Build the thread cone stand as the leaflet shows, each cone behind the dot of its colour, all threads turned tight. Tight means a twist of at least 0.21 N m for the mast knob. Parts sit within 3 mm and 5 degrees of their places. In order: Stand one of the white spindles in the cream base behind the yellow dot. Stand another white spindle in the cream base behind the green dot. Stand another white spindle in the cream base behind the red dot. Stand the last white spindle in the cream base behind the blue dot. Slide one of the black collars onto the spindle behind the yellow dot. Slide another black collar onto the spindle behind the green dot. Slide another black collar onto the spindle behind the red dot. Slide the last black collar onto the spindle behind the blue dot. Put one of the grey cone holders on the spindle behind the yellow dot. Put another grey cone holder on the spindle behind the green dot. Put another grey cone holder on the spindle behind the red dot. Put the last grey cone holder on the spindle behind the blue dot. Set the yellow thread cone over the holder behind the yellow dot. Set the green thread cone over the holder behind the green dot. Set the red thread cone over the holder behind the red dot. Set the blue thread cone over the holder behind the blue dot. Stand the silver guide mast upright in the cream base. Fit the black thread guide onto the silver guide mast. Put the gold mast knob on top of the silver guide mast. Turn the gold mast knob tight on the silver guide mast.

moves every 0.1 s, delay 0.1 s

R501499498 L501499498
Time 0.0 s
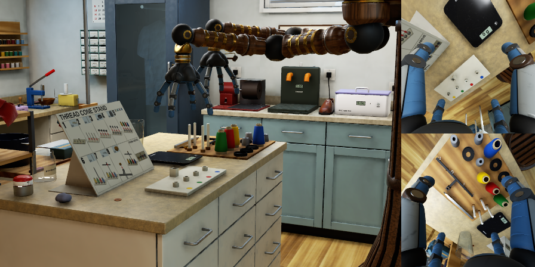C510 R512562902500600500466500406196t500390679i609500679m500609679r391500679e610503935 L480570783500600500534500594195t500610679i610500679m500390679r390500679e575512826

R501498498t500506500i494500500m500494500r506500500
R501496499t500512500i489500500m500489500r511500500
R501496499t500511500i489500500m500489500r511500500 L501500499
R501497498t500508500i489500500m500489500r511500500
Rt500505500i489500500m500489500r511500500
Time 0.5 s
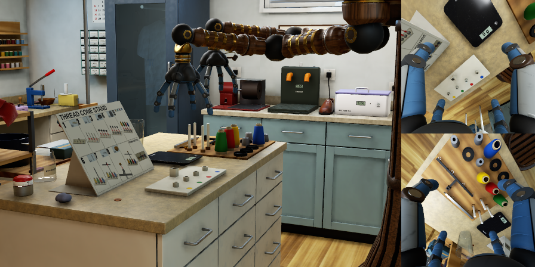C510 R512562902500600500466500406178t500402679i599500679m500599679r401500679e610502935 L480570783500600500534500594195t500610679i610500679m500390679r390500679e575512826

Rt500505500i489500500m500489500r511500500
Rt500506500i489500500m500489500r511500500
Rt500507500i489500500m500489500r511500500
Rt500508500i489500500m500489500r511500500
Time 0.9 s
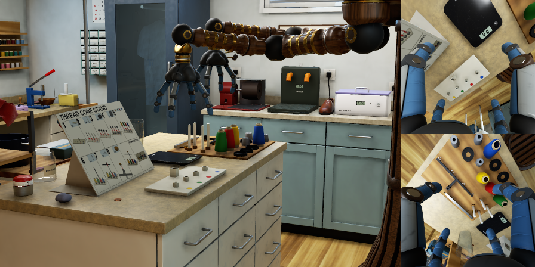C510 R512561902500600500466500406157t500409679i585500679m500585679r415500679e610502935 L480570783500600500534500594195t500610679i610500679m500390679r390500679e575512826

R501498497t500508500i489500500m500489500r511500500
Rt500509500i489500500m500489500r511500500
Rt500509500i488500500m500488500r512500500
Rt500509500i488500500m500488500r512500500
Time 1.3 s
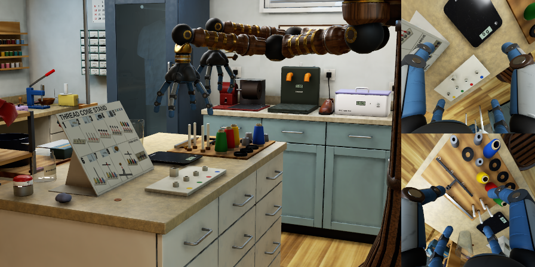C510 R512561901500600500466500406133t500420679i572500679m500572679r428500679e610502935 L480570783500600500534500594195t500610679i610500679m500390679r390500679e575512826

Rt500509500i488500500m500488500r512500500
Rt500511500i488500500m500488500r512500500
Rt500512500i487500500m500487500r513500500
Rt500512500i487500500m500487500r513500500
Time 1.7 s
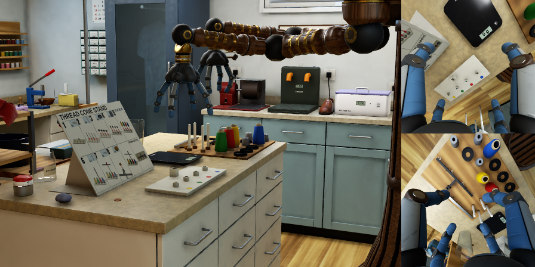C510 R512561901500600500466500406106t500432679i557500679m500557679r443500679e610502935 L480570783500600500534500594195t500610679i610500679m500390679r390500679e575512826

Rt500513500i487500500m500487500r513500500 B500501501
Rt500513499i487500499m500487499r513500499 B503509505
Rt500513499i487500499m500487499r513500499 B507522513
Rt500513500i487500500m500487500r513500500 B511536520
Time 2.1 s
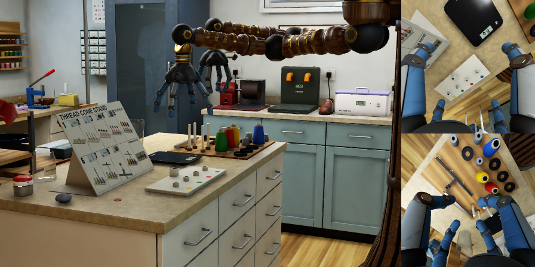C510 R511561900500600499466499406073t500449679i541500679m500541679r459500679e608502933 L480570781500600499534501594195t500610679i610500679m500390679r390500679e574512824

Rt500512500i488500500m500488500r512500500 B515546527
Rt500512500i495500500m500495500r505500500 B517553531
Rt500512500i494500500m500494500r506500500 B517555533
Rt500511500i496500500m500496500r504500500 B515552531
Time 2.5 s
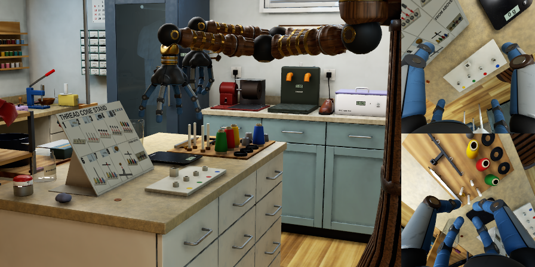C510 R489561869500600500474500403044t500465679i528500679m500528679r472500679e584502911 L467571749500600500526500596195t500610679i610500679m500390679r390500679e558512799

Rt500506496i486500494m500486494r514500494 B513545526
Rt500502500i498500500m500498500r502500500 B510534520
Rt500503499i496500498m500496498r504500498 B507520513
Rt500511496i488500493m500488493r512500493
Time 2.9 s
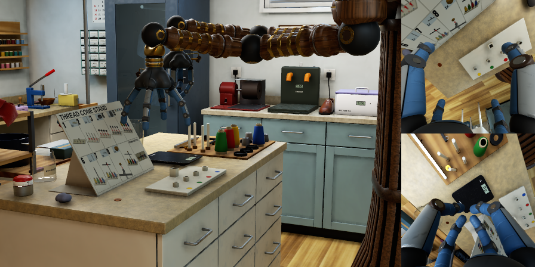C510 R471561836500600501482501402024t500475677i519500676m500519676r481500676e563502887 L459571715500600500519500598195t500610679i610500679m500390679r390500679e546512774

Rt500500501i504500501m500504501r496500501
Rt500499500i500500501m500500501r500500501
Rt500495503i510500505m500510505r490500505
hold
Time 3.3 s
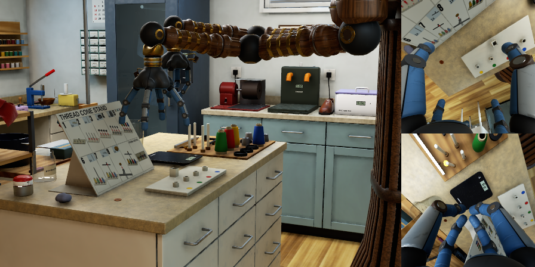C510 R469561835500600500482500402021t500478677i518500676m500518676r482500676e560502885 L459570713500600500518500598195t500610679i610500679m500390679r390500679e545512771

hold
hold
hold
hold
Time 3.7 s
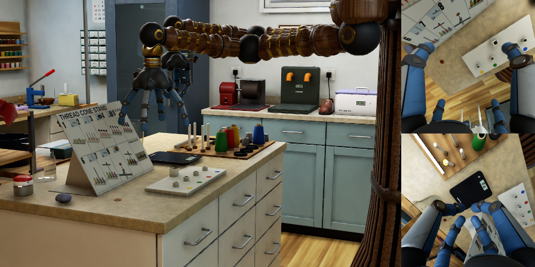C510 R469561834500600500483500402028t500476678i523500678m500523679r477500678e560502885 L458571712500600500517500598195t500610679i610500679m500390679r390500679e544512770

hold
R502495500500501500500 L505499494
R503492502500504500500 L509500488
R506496508500510500500 L516500479
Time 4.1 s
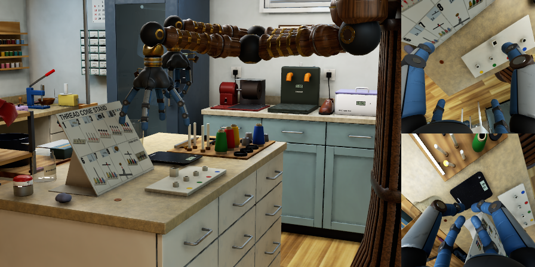C510 R469561835500600500482500402028t500476679i524500679m500524679r476500679e560502885 L459570712500600500518500598195t500610679i610500679m500390679r390500679e545512771

R509502515500515500500 L523500472
R510507520500517500500 L530499465e497503497
R510508521500518500500 L534499460
R511508520501519500500e512506510 L535499458
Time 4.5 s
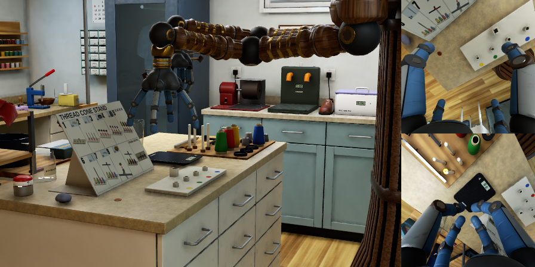C510 R472561841500600500463500407028t500476679i524500679m500524679r476500679e564503889 L468571701500600500518500598195t500610679i610500679m500390679r390500679e545514771

R511508519501519500500e512503510 L535500457
R510509519500518500500 L535500456e489495490
R510509520500518500500 L535500456e488483491
R511508521500518500500 L535499458e486487487
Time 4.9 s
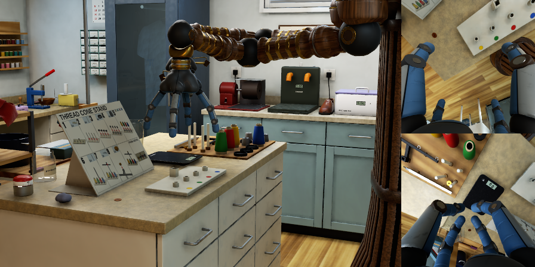C510 R476566851500600500438500422028t500476679i524500679m500524679r476500679e571505895 L484571683499600500518500598195t500610679i610500679m500390679r390500679e542514768

R511509521500518500500 L536500458e485500484
R510509520500519500500 L535500457e483505480
R510509519500518500500 L535500457e482505478
R509514518500516500500 L535500457e481503476
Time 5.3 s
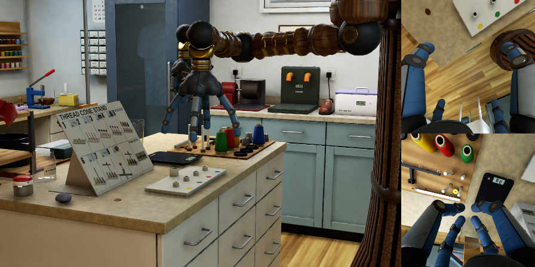C510 R480570861500600500418500443028t500476679i524500679m500524679r476500679e577508900 L500570665499600500518500598195t500610679i610500679m500390679r390500679e535511761

R508519515500514500500 L535500457e480503473
R506517509501509500500 L535499457e479502469
R503512503 L535499458e480503467
R501506499 L535500458e480502463
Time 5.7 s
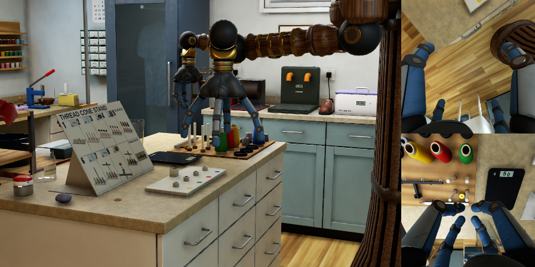C510 R483577868500600500408500461028t500476679i524500679m500524679r476500679e582513902 L515570647499600500518500598195t500610679i610500679m500390679r390500679e526511748

R501501498500500500500 L536501457
L536500457
L535499458
L535500458
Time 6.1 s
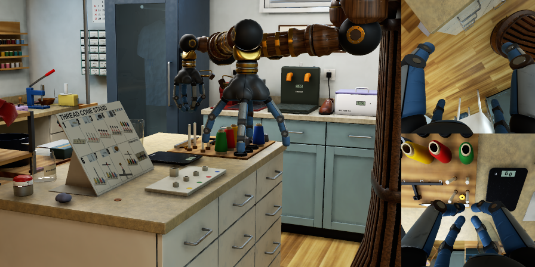C510 R483579868500600500408500461028t500476679i524500679m500524679r476500679e582514902 L531570628500600500518500598195t500610679i610500679m500390679r390500679e517512729

L536500458e487501450
L536500458e489499450
L535500458e492500449
L535500458e495502448
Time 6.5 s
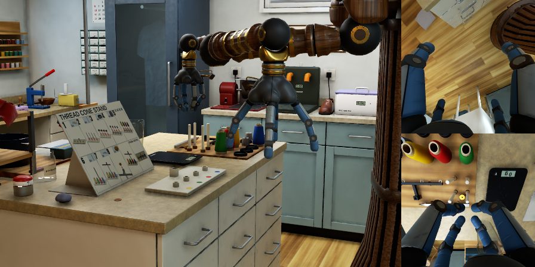C510 R483579868500600500408500461028t500476679i524500679m500524679r476500679e582514902 L546570610500600500518500598195t500610679i610500679m500390679r390500679e511512706

L535500458e498502448
L535500459e502501446
L536500459e504500448
L536500459
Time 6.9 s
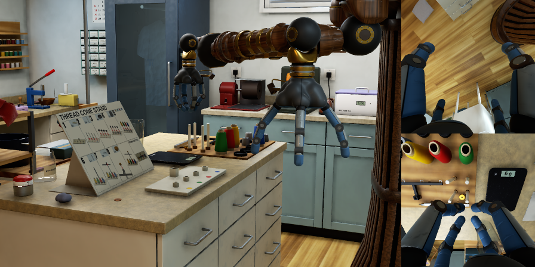C510 R483579867500600500408500461028t500476679i524500679m500524679r476500679e582514902 L562571592500600501518499598195t500610679i610500679m500390679r390500679e510511680

L535499460
L531499464
L526499470
L518500480
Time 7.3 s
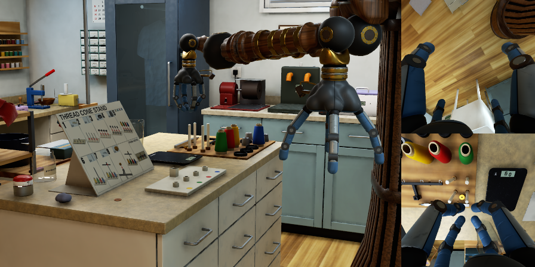C510 R483579867500600500408500461028t500476679i524500679m500524679r476500679e582514902 L577571575500600501518499598195t500610679i610500679m500390679r390500679e515511656

L511500489
L506499496
hold
hold
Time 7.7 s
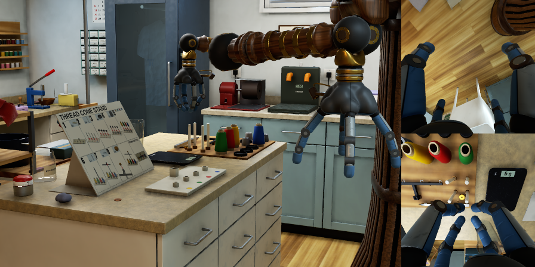C510 R483579867500600500408500461028t500476679i524500679m500524679r476500679e582514902 L582571568500600500518500598195t500610679i610500679m500390679r390500679e518511648

L501499500
hold
hold
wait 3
R502505501
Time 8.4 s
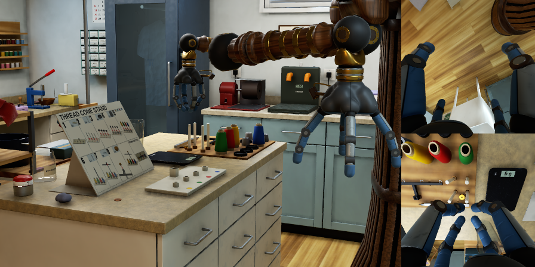C510 R483579867500600500408500461028t500476679i524500679m500524679r476500679e582514902 L582571568500600500518500598195t500610679i610500679m500390679r390500679e518512648

R502512502
R502524503
R502533503
R502537502
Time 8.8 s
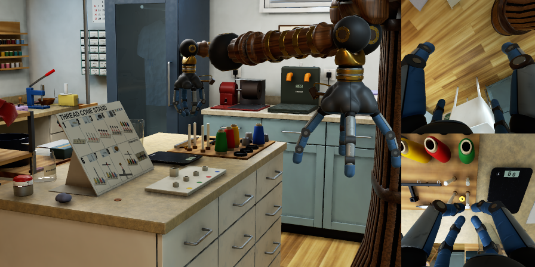C510 R484587868500600500408500461028t500476679i524500679m500524679r476500679e583517902 L582571568500600500518500598195t500610679i610500679m500390679r390500679e518512648

R502534501e498516495
R502525500
R502514499
R502506500
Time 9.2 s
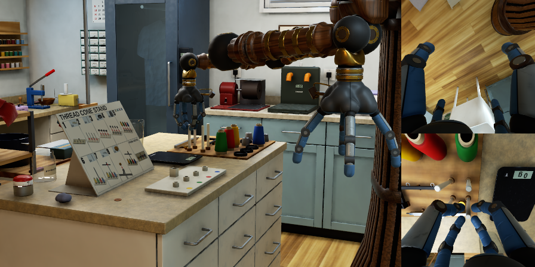C510 R484600868500600500408500461028t500476679i524500679m500524679r476500679e583525901 L582571568500600500518500598195t500610679i610500679m500390679r390500679e518511648

R501501501
hold
Rt500502500i498500500m500498500r502500500
Rt500504500i496500500m500496500r504500500
Rt500504500i495500500m500495500r505500500
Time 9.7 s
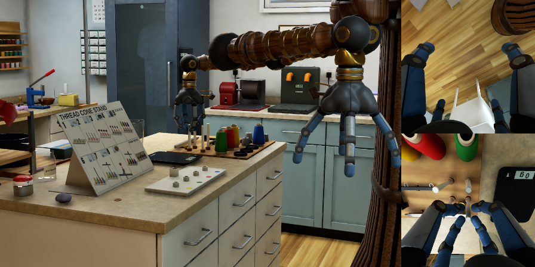C510 R484601868500600500408500461026t500477679i523500679m500523679r477500679e584526900 L582571568500600500518500598195t500610679i610500679m500390679r390500679e518511648

Rt500504500i495500500m500495500r505500500
Rt500504500i495500500m500495500r505500500
Rt500504500i495500500m500495500r505500500
Rt500504500i495500500m500495500r505500500
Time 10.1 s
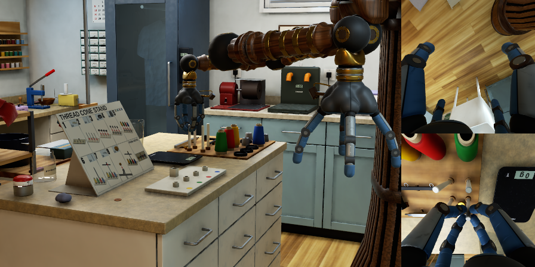C510 R484601868500600500408500461015t500483679i517500679m500517679r483500679e584526900 L582571568500600500518500598195t500610679i610500679m500390679r390500679e518511648

Rt500505500i495500500m500495500r505500500
Rt500505500i497500500m500494500r506500500
Rt500501499i496500498m500496498r504500498
Rt500504496i491500494m500491494r508500494
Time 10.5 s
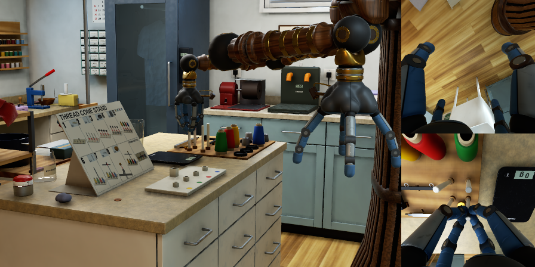C510 R484601868500600500408500461008t500486680i514500680m500514681r486500681e584526900 L582571568500600500518500598195t500610679i610500679m500390679r390500679e518511648

Rt500507494i487500491m500487491r512500491
Ri488500492
Rt500507496i488501493m500489493
Ri489501494m500490494
Rr511501494
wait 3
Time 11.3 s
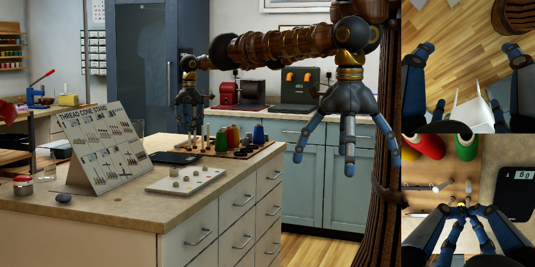C510 R484601868500600500408500461007t500486678i513500678m500513678r487500678e584526900 L582571568500600500518500598195t500610679i610500679m500390679r390500679e518511648

hold
R501500501
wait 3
R501493500
R501486500
R501476498
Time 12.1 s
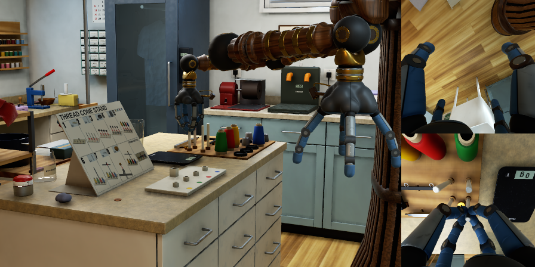C510 R484601868500600500408500461007t500486678i513500678m500513678r487500678e584526900 L582571568500600500518500598195t500610679i610500679m500390679r390500679e518511648

R501469493e494484500
R500472482e489484497
R499481469
R498490453
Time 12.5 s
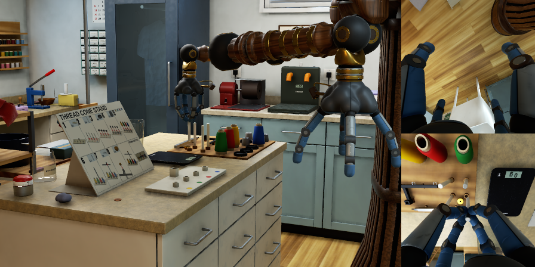C510 R483589865500600500408500461007t500486678i513500678m500513678r487500678e582520901 L582571568500600500518500598195t500610679i610500679m500390679r390500679e518511648

R497496443e474502481
R498499437e472503478
R498499435e470502475
R498498434e468503471
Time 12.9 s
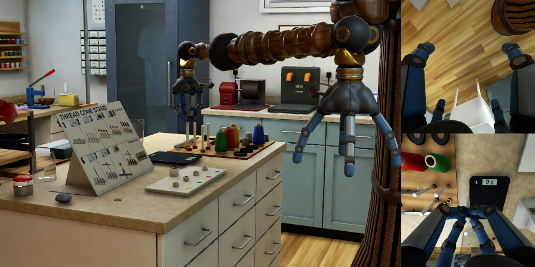C510 R482587841500600501408500461007t500486678i513500678m500513678r487500678e572520894 L582571568500600500518500598195t500610679i610500679m500390679r390500679e518511648

R498498434e468502469
R498499434e468502466
R498499435e468502463
R498498435e469502460 Le498497504
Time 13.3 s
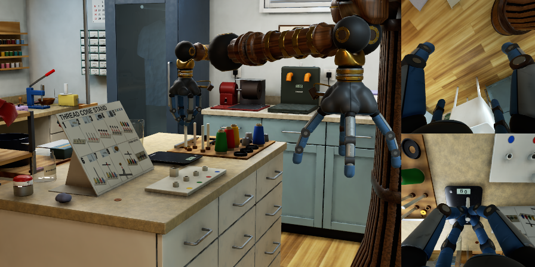C510 R481586811500600501408500461007t500486678i513500678m500513678r487500678e559520881 L582571568500600500518500598195t500610679i610500679m500390679r390500679e518511648

R498498435e470502457
R498498435e472502455
R498499435e473500452
R498498435e475498450
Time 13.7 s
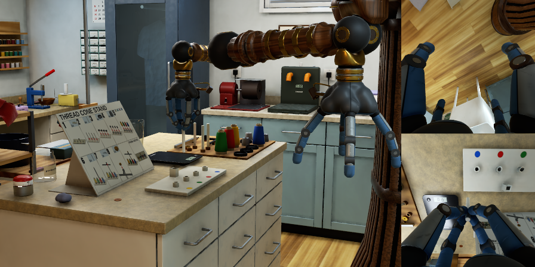C510 R480586778501600501408501461007t500486678i513500678m500513678r487500678e543520857 L582571568500600500518500598195t500610679i610500679m500390679r390500679e518510648

R497498435e477498447
R498498435e480498445
R498498435e483498443
R498498435e486497440
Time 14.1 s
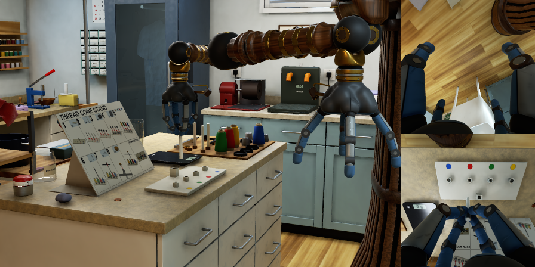C510 R479586752501600501408501461007t500486678i513500678m500513678r487500678e536519839 L582571568500600500518500598195t500610679i610500679m500390679r390500679e518510648

R498498436e489496438
R498497440e493495441
R498499447e497497446
R499504461e500500458
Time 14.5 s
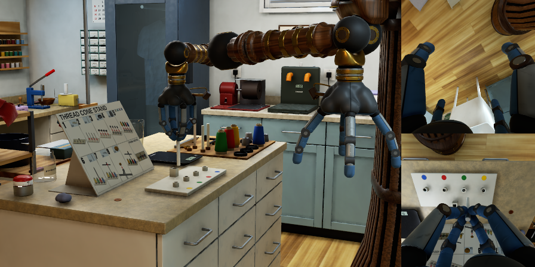C510 R478585723501600501408501461007t500486678i513500678m500513678r487500678e532517813 L582571568500600500518500598195t500610679i610500679m500390679r390500679e518511648

R500510475e502504471
R500513488e502505483
R501512497e502507492
R501506501i489500494m500489494r512500494
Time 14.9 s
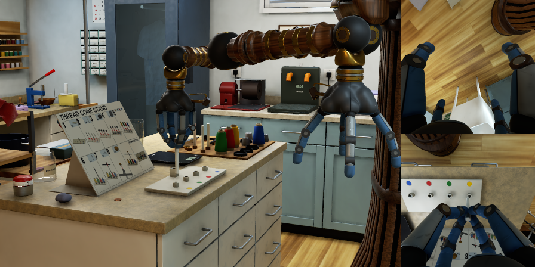C510 R477590710501600501408501461007t500486678i513500678m500513678r487500678e532518799 L582571568500600500518500598195t500610679i610500679m500390679r390500679e517510648

hold
hold
hold
hold
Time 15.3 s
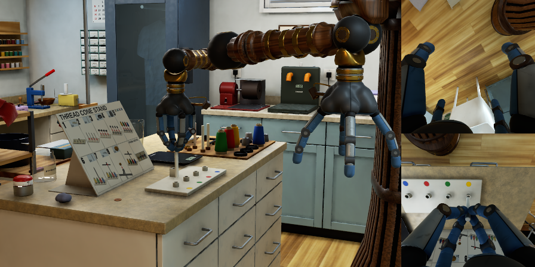C510 R477591710500600500408500461007t500486678i513500678m500513678r487500679e532519799 L582571568500600500518500598195t500610679i610500679m500390679r390500679e518510648

hold
hold
R502499502
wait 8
R501502500
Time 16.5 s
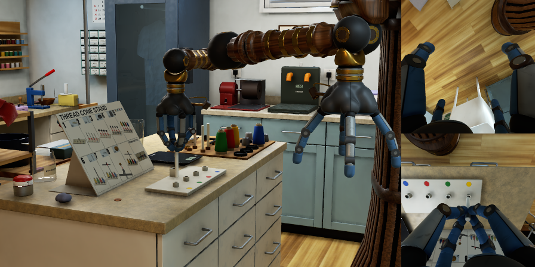C510 R477591710500600500408500461007t500486678i513500678m500513678r487500679e532519800 L582571568500600500518500598195t500610679i610500679m500390679r390500679e518510648

R500506500500500501500
R500509500
R501510500
R502510500501500501500
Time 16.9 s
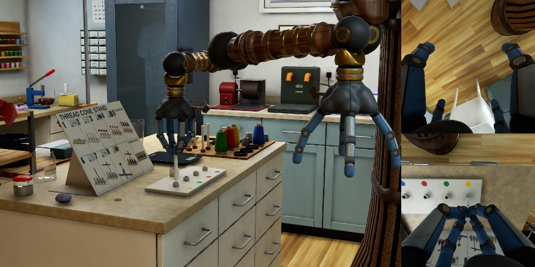C510 R477595710499600500408500461007t500486678i513500678m500513678r487500679e533520799 L582571568500600500518500598195t500610679i610500679m500390679r390500679e518510648

R501509501
R501508501
R502507501
R502504501
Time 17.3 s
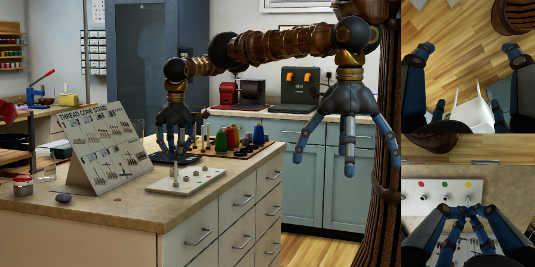C510 R477599710499600501408499461007t500486678i513500678m500513678r487500679e533523798 L582571568500600500518500598195t500610679i610500679m500390679r390500679e518510648

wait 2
Rt500505498i492500496m500492496r509500495
Rt500502499i497500498m500497498r503500498
Rt500499500i501500500m500501500r499500500
Rt500499500i501500500m500501500r499500500
Rt500498500i502500500m500502500r498500500
Rt500497500i502500500m500502500r498500500
Rt500494500i506500500m500507500r493500500
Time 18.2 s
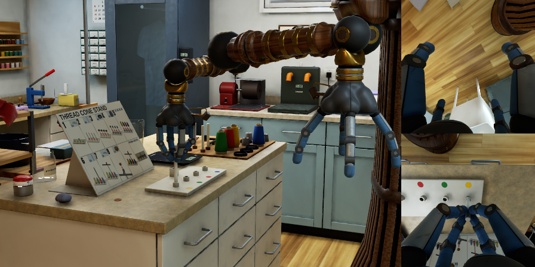C510 R477600710499600501408499461011t500484678i515500679m500515679r485500679e533523798 L582571568500600500518500598195t500610679i610500679m500390679r390500679e518510648

Rt500494500i507500500m500508500r492500500
Ri506500500
Rt500498500
R501498501
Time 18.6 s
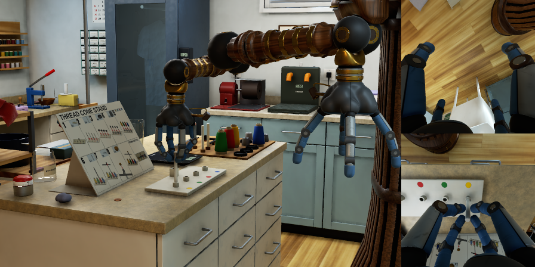C510 R477600710499600501408499461025t500478678i522500678m500522678r478500679e533523798 L582571568500600500518500598195t500610679i610500679m500390679r390500679e518510648

R501494501m500501500
R502488501i501500500
R502481502t500499501e498489499
R502477505e497486501
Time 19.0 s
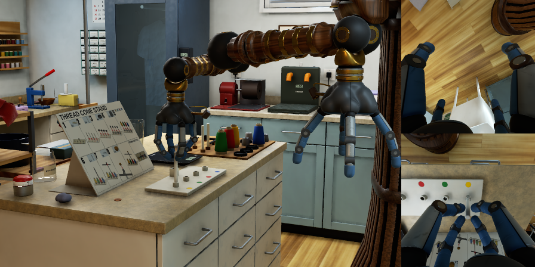C510 R477598710498600501408499461027t500477678i523500678m500523679r477500679e533522798 L582571568500600500518500598195t500610679i610500679m500390679r390500679e518510648

R503481514
R506490525
R508496538
R509498549499501499500e503505547
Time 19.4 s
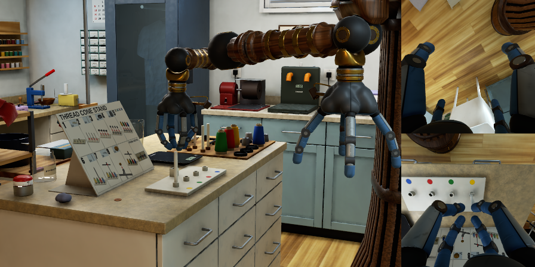C510 R478590715498600501408499461028t500476679i524500678m500524679r477500679e532519806 L582571568500600500518500598195t500610679i610500679m500390679r390500679e518510648

R510498557e505503552
R511497562500500499500e509504554
R511497563e513505554
R511497563e515504551
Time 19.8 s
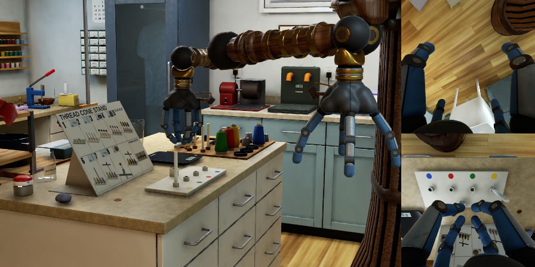C510 R481590739498600500408498462028t500476679i524500678m500524679r477500679e534521831 L582571568500600500518500598195t500610679i610500679m500390679r390500679e518510648

R511498563e518503550
R511498563e520501548
R511498564e523501547
R511497564e525502544
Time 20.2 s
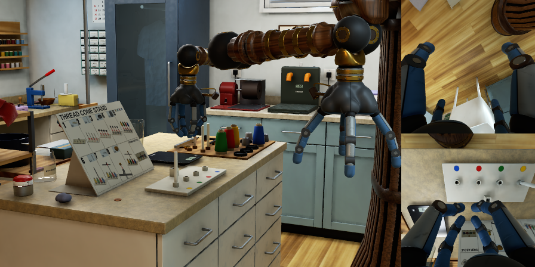C510 R485589767498600500408498462028t500476679i524500678m500524679r477500679e543522855 L582571568500600500518500598195t500610679i610500679m500390679r390500679e518510648

R512497563e527501542
R511497563e529499541
R511497563500500499500e530498538
R511497563e531498535
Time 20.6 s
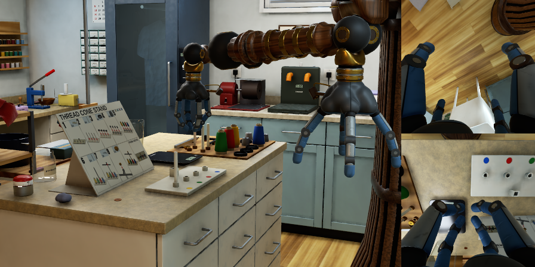C510 R489588795498600500408498462028t500476679i524500678m500524679r477500679e556523876 L582571568500600500518500598195t500610679i610500679m500390679r390500679e518511648

R511498563e532497533
R511498563e532496530
R511497563e532496527
R512497562500500499500e533497525
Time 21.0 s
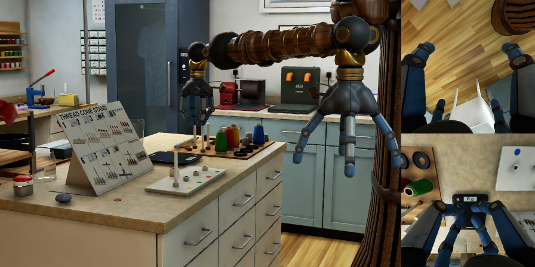C510 R493587822499600500408499462028t500476679i524500678m500524679r477500679e572522893 L582571568500600500518500598195t500610679i610500679m500390679r390500679e518511648

R512498560e532498522
R510498558e528497518
R509498549e523496514
R507498538
